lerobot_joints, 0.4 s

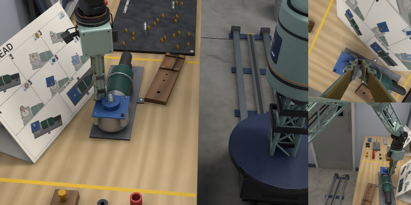R joints -35 46 91 0 42 15, 730 484 104, 0 0 -100, 34 -94 0, 15. Torso joints 164. Camera 485 1420 889, 7 -75 -66, -100 -9 0
{"j1.pos": -34.6, "j2.pos": 46.2, "j3.pos": 91.4, "j4.pos": 0.3, "j5.pos": 42.3, "j6.pos": 14.7, "grip.pos": 9, "t1.pos": 164.0}

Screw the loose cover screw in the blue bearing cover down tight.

{"j1.pos": -34.6, "j2.pos": 46.2, "j3.pos": 91.3, "j4.pos": 0.4, "j5.pos": 42.5, "j6.pos": -22.6, "grip.pos": 9, "t1.pos": 164.0}
